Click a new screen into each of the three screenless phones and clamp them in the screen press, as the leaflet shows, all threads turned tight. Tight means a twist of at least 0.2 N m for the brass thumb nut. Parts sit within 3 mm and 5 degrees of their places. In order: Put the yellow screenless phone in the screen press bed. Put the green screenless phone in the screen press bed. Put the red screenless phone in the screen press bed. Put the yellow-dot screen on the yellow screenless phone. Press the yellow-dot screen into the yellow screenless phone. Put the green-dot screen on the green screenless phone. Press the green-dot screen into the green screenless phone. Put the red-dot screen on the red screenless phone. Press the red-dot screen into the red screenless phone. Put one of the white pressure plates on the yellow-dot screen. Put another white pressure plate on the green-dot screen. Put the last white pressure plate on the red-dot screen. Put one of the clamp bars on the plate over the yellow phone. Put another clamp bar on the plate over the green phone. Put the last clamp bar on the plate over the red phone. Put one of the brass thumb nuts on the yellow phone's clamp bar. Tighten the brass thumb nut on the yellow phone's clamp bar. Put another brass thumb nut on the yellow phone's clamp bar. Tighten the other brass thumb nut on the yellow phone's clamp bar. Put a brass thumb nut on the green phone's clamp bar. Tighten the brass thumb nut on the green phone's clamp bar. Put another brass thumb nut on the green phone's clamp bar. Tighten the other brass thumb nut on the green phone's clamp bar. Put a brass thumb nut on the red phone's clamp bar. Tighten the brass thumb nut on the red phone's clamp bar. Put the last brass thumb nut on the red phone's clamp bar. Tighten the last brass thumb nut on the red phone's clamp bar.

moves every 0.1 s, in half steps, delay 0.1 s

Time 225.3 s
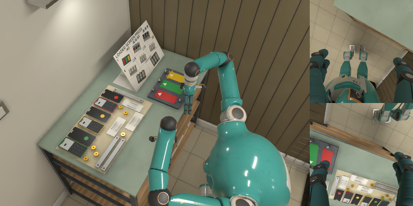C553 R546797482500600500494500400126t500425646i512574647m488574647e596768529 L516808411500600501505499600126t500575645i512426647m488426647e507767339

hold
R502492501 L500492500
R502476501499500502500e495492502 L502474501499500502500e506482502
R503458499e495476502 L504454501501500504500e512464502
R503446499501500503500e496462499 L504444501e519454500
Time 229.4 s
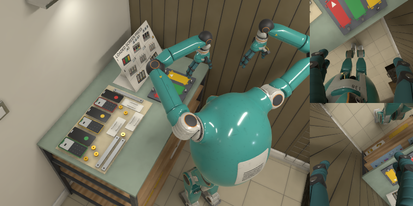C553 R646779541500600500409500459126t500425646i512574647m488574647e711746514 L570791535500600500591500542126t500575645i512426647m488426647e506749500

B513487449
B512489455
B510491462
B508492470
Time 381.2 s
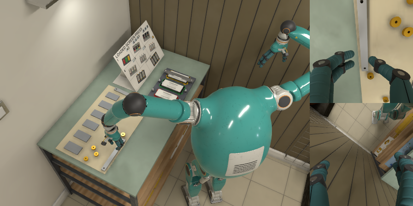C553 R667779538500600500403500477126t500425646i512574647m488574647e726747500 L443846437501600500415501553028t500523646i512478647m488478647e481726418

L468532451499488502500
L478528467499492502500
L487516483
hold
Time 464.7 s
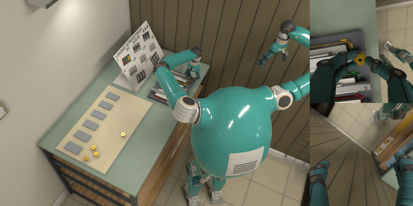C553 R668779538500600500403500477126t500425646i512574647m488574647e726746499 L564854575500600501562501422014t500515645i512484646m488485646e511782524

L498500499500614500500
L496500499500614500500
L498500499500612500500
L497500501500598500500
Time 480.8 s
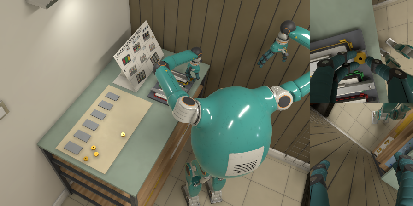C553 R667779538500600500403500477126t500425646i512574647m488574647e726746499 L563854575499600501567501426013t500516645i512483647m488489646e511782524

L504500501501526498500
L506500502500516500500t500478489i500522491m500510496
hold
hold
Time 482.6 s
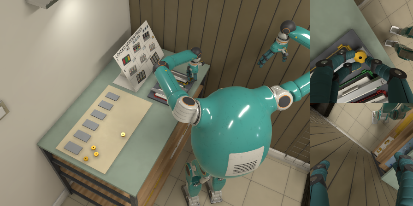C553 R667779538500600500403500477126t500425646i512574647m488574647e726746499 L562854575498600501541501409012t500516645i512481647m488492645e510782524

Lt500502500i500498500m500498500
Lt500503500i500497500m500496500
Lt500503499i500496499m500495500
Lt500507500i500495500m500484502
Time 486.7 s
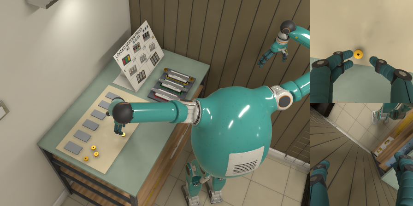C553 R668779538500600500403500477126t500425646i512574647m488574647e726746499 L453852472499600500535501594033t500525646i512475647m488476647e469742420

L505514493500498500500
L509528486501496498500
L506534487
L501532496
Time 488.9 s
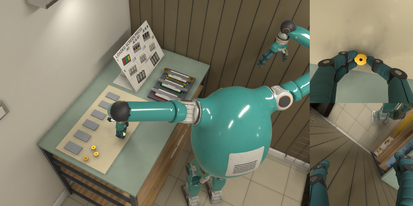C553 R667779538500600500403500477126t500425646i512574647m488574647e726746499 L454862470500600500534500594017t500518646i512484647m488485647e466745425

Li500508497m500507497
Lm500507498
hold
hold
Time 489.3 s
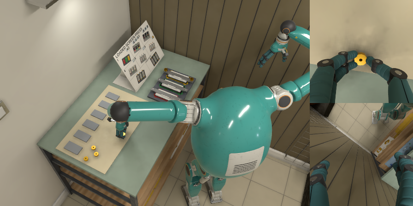C553 R667779538500600500403500477126t500425646i512574647m488574647e726746499 L454862470500600500534500594016t500517645i512484647m488485647e466745425

L500474500
L501444503
L505422515500492500500
L517418531498482499500e519484471
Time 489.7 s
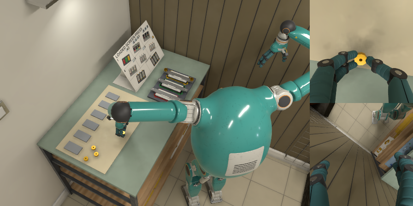C553 R667779538500600500403500477126t500425646i512574647m488574647e726746499 L454854471500600500533500594016t500517645i512484647m488485647e470741420

L528444559498460499500
L539478583500440500500
L546496594500430500500
L547498595499428502500
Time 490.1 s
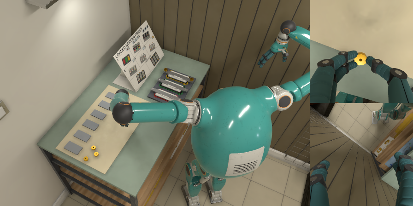C553 R668779538500600500403500477126t500425646i512574647m488574647e726746499 L461844485500600500499500600016t500517645i512484647m488485647e466745426

L546496594499428502500
L546496594500428500500
L546498594500428500500
L546498594500428500500
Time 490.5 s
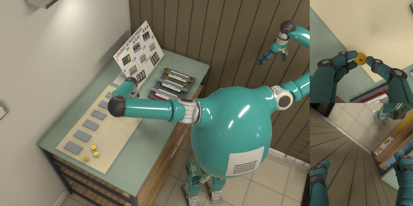C553 R668779538500600500403500477126t500425646i512574647m488574647e726746499 L471843506500600499448500585016t500517645i512484647m488485647e460754442

L547498595500428500500
L547498595500428500500e498536590
L546498592501428503500e506530591
L546496592501428503500e514528594
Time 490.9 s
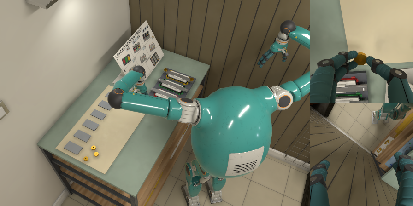C553 R667779538500600500403500477126t500425646i512574647m488574647e726746499 L481843527500600499411501546016t500517645i512484647m488485647e459763462

L547496595500428500500
L546498594500428500500
L547498595502428501500
L546500592502430501500
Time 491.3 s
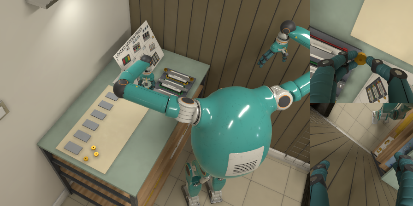C553 R667779538500600500403500477126t500425646i512574647m488574647e726746500 L491842548500600499400500493016t500517645i512484647m488485647e465769483

L545500590500432500500
L544502587500436500500
L541506582502446501500
L534510571501456503500
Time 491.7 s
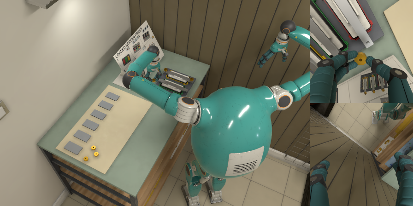C553 R667779538500600500403500477126t500425646i512574647m488574647e726746500 L501843567501600499415500447016t500517645i512484647m488485647e476774501

L529510557502466501500
L522510541502476501500
L511504523502488501500
L504500508500496500500
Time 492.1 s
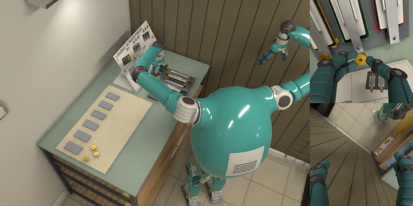C553 R668779538500600500403500477126t500425646i512574647m488574647e726746500 L506845579500600500430500429016t500517645i512484647m488485647e484776509

hold
hold
L505512491502490501500
L508522482504482499500
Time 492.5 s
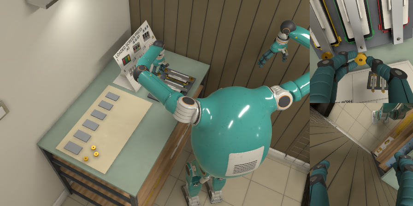C553 R667779538500600500403500477126t500425646i512574647m488574647e726746500 L507845579500600500431500428016t500517645i512484647m488485647e484776508

L507526486503488499500
L501522496
L500520500
L500518500
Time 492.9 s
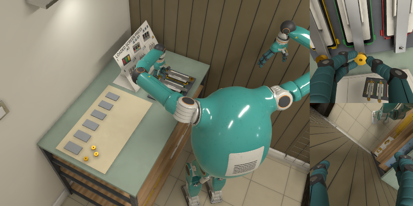C553 R667779538500600500403500477126t500425646i512574647m488574647e726746500 L508851577501600501437501423016t500517645i512484647m488485647e482779507

L500514500
L500512500
L500508500
hold
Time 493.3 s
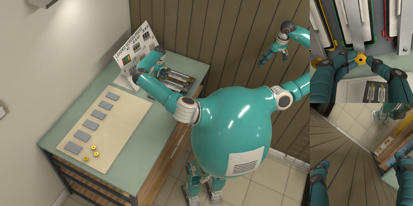C553 R668779538500600500403500477126t500425646i512574647m488574647e726746500 L508853577501600501436501423015t500517645i512484647m488486647e483780507

hold
L498504499500516500500t500486495i500511496m500509496
L500504500500536500500t500484493i500513495m500512495
L500502500499562502500t500484493
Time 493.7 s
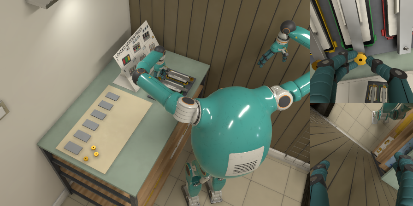C553 R668779538500600500403500477126t500425646i512574647m488574647e726746500 L508853577501600501427502431014t500517645i512484647m488486646e483780507

L500502500499584502500e503494503
L502502501500600500500
L502502501500608500500
L502502501502610501500
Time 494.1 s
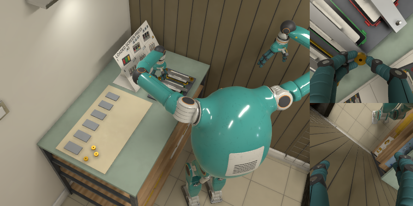C553 R668779538500600500403500477126t500425646i512574647m488574647e726746500 L508853577500600501400501495014t500517645i512484647m488486646e483779508

L502502501502610501500
L502502501500612500500
L502502501499612502500
L503502499501612503500
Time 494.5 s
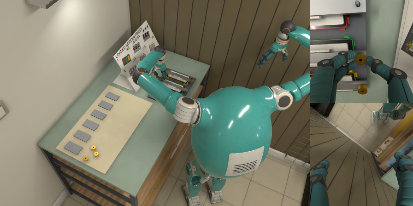C553 R668779538500600500403500477126t500425646i512574647m488574647e726746500 L508853577500600501430500571014t500517645i512484647m488486646e483780508

L503502499502612501500
L501502498500612500500
L501502498500612500500
L501502498502612501500
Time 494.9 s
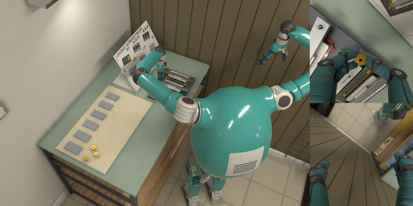C553 R668779538500600500403500477126t500425646i512574647m488574647e726746500 L509853577501600501505499600014t500517645i512485647m488486646e483780508

L501502498502612501500
L501502498501612503500
L501502498499614502500
L499502497500612500500
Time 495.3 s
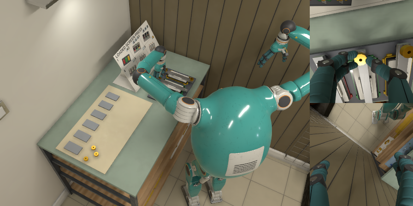C553 R668779538500600500403500477126t500425646i512574647m488574647e726746500 L509853577500600501578499562014t500517645i512485647m488486646e483780508

L499502497500612500500e499494497
L499502497502612501500
L498502499502612501500
L498502499500610500500
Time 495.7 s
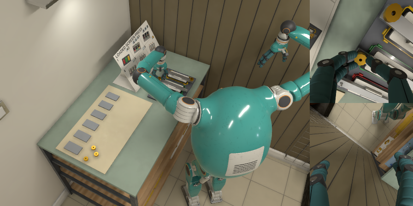C553 R668779538500600500403500477126t500425646i512574647m488574647e726746499 L509853576500600501599500483014t500517645i512485647m488486646e483779507

L498502499500612500500
L498502499500612500500
L498502499500610500500
L497502501502610501500
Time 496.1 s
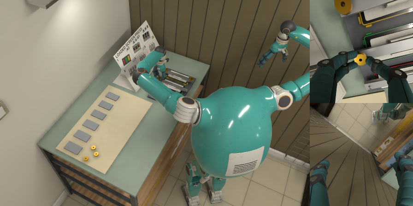C553 R668779538500600500403500477126t500425646i512574647m488574647e726746499 L509853576500600501554501416014t500517645i512484647m488486646e483780507

L497502501502608501500
L497502501500596500500
L499502502500576500500
L500502500500544500500
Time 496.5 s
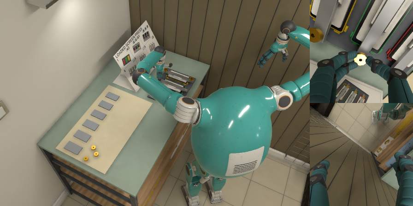C553 R668779538500600500403500477126t500425646i512574647m488574647e726746499 L508853576501600501486501401014t500517645i512485647m488486646e483780507

L500502500
hold
hold
L500502500500498500500t500492497i500507498m500506498
L501502498500494500500t500501500i500501500m500501500
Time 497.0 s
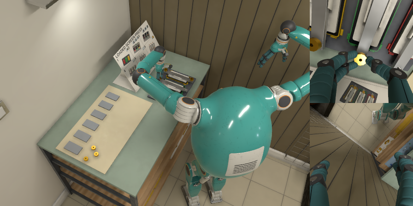C553 R668779538500600500403500477126t500425646i512574647m488574647e726746499 L508853576501600501480501402014t500517645i512484647m488486646e483780507

L503502499500476500500t500501500i500499500m500499500
L503502499500446500500t500503500i500497500m500498500
L503502499498418499500t500503500i500496500m500497500
L503500499498398499500t500504500i500496500m500497500e501494503
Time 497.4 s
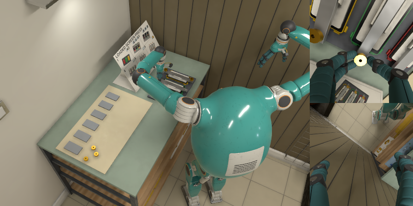C553 R668779538500600500403500477126t500425646i512574647m488574647e726746499 L509854576500600501516501401021t500520645i512481647m488482647e483780507

L502500501500388500500t500502500i500497500
L502498501500384500500m500499499
L502498501501386498500m500498500
L501500503499384497500m500498500
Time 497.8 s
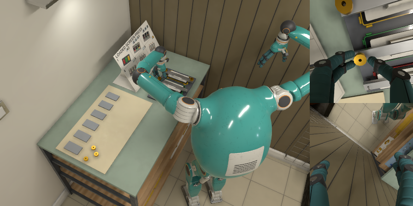C553 R668779538500600500403500477126t500425646i512574647m488574647e726746500 L509854576500600501585501447026t500522645i512478647m488480646e483779507

L501500503498384499500t500501500m500498500
L501500503498386499500
L501498503500386500500
L499500502500384500500
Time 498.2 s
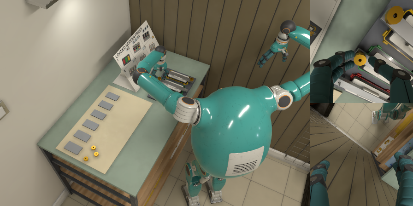C553 R668779538500600500403500477126t500425646i512574647m488574647e726746500 L509853577500600501595499531028t500523645i512478647m488478646e483780508

L499500502500386500500
L497500501498384499500
L497500501498384499500e502494501
L497500501500386500500
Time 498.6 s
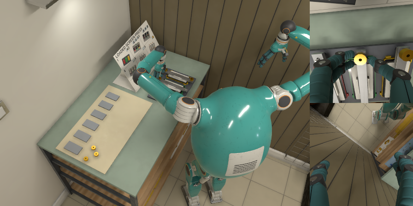C553 R667779538500600500403500477126t500425646i512574647m488574647e726746500 L509853577500600501538499592028t500523645i512478647m488478646e484780508

L497498501500386500500
L498500499498384499500
L498500499498384499500
L498500499500386500500
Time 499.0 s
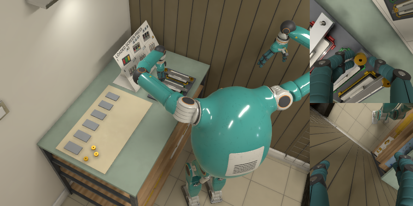C553 R667779538500600500403500477126t500425646i512574647m488574647e726746500 L508853577500600501455500589028t500523645i512478647m488478646e484779508

L498500499500384500500
L499500497501384498500
L499500497501384498500
L499500497498386499500
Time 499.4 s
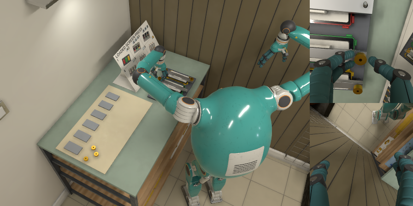C553 R667779538500600500403500477126t500425646i512574647m488574647e726746500 L508853577501600502403500523028t500523645i512478647m488478646e483780507

L501500498498384499500
L501500498498384499500e500494500
L501500498500396500500
L501500498500412500500
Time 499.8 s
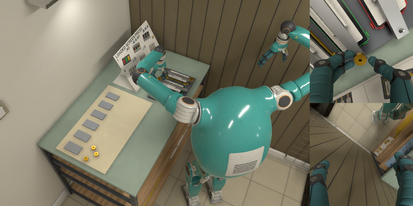C553 R668779538500600500403500477126t500425646i512574647m488574647e726746499 L508853576500600501418501443028t500523645i512478647m488478646e483779507

L501500498500440500500
L500500500500472500500
hold
hold
